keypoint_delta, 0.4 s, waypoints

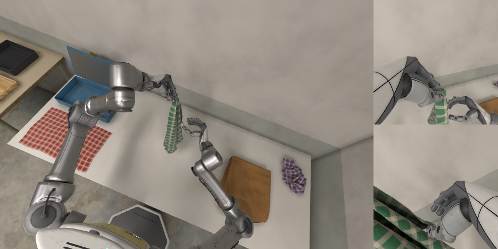R 113 804 434, -80 31 52, 54 0 84, 31, tips 15 28 134, 25 75 135, 7 75 135, -11 75 132. L 26 589 433, 53 82 -21, -36 0 -93, 0, tips 17 -44 135, 24 -56 136, 6 -53 135, -11 -51 132. Base. Camera 1982, 12 87 47, 99 -14 0

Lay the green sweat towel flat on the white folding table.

R477506515505500507495499492t500509498i500495499m500497500r500495500 L500500500t503476490i497514494m500506497r500500500 B500500500
